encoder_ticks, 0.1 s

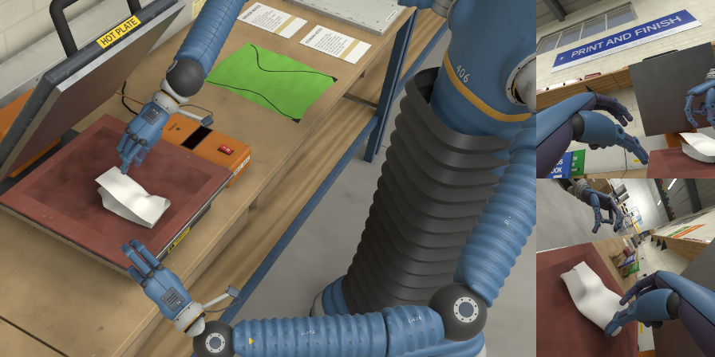R joints 92 26 -102 84 -127 34 -149, 920 19 1042, 38 0 -92, 65 72 26, 23, tips 16 14 145, 15 69 142, 6 34 80, -9 31 71. L joints 51 39 -50 60 1 47 91, 942 293 1037, 35 -91 -23, -49 3 -87, 56, tips 15 -6 144, 23 -77 143, 6 -77 142, -9 -31 71. Torso joints 456. Camera 1073 1243 2157, -27 -68 -68, -95 28 11
3099,2343,889,3004,606,2435,347,23,16,14,145,15,69,142,6,34,80,-9,31,71,2631,2497,1481,2735,2060,2582,3085,56,15,-6,144,23,-77,143,6,-77,142,-9,-31,71,456

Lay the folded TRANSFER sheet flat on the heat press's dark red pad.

3093,2333,882,2981,637,2413,319,24,15,13,144,15,69,142,6,34,80,-9,31,71,2630,2498,1482,2737,2060,2580,3085,56,15,-5,143,23,-77,143,6,-77,142,-9,-31,71,456
